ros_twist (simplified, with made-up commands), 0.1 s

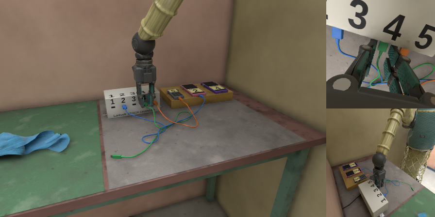R 912 -214 74, 1 1 -100, -48 -88 -1, 26. Camera 333 307 394, 62 -67 -42, -74 -68 -1

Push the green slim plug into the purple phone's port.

twist: {linear: {x: -0.115, y: 0.119, z: 0.072}, angular: {x: 0.15, y: -0.05, z: 0.54}}
gripper: {position: 0.026}
